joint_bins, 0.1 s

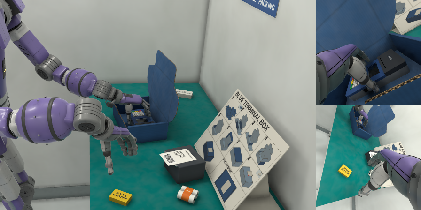R joints 22 60 8 78 86 -78 -75, 432 -491 1015, 21 -14 -97, 56 83 0, 88, tips 15 -4 125, 21 98 125, 4 99 125, -13 99 121. L joints 40 6 -48 71 -26 -55 67, 581 32 870, 37 5 -93, -92 -13 -37, 75, tips 15 8 124, 21 -86 127, 4 -78 125, -13 -78 121. Torso joints 531. Base. Camera 337 -1369 1646, 20 87 -45, 98 -19 6

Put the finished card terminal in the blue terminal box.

128 128 128 128 128 128 128 232 128 128 128 128 128 128 128 128 128 128 128 128 130 127 129 123 128 131 128 197 128 128 128 128 129 128 128 128 128 128 128 128 128 128 128 128
